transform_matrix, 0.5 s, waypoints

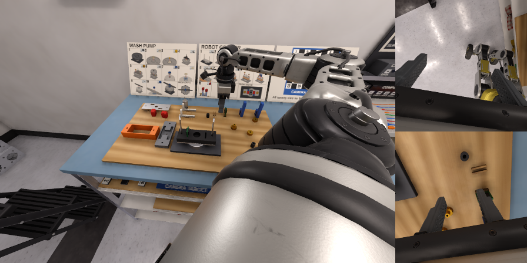R 334 -527 95, 0 0 -100, 55 -83 0, 52. L 288 365 328, 0 0 -100, 0 -100 0, 110. Base. Head -51 45. Camera 92 -63 440, 45 -55 -70, -77 -63 0
right matrix: 0.834 0.552 -0.005 0.334 0.552 -0.834 0.000 -0.527 -0.004 -0.003 -1.000 0.095; gripper: 0.052
left matrix: 1.000 0.001 0.001 0.288 0.001 -1.000 -0.001 0.365 0.001 0.001 -1.000 0.328; gripper: 0.110
base: 0.000 0.000 0.000
head: -0.885 0.781

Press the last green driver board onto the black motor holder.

right matrix: 0.834 0.552 -0.002 0.330 0.552 -0.834 -0.006 -0.583 -0.005 0.004 -1.000 0.086
left matrix: 1.000 0.001 0.001 0.288 0.001 -1.000 0.000 0.365 0.001 0.000 -1.000 0.328
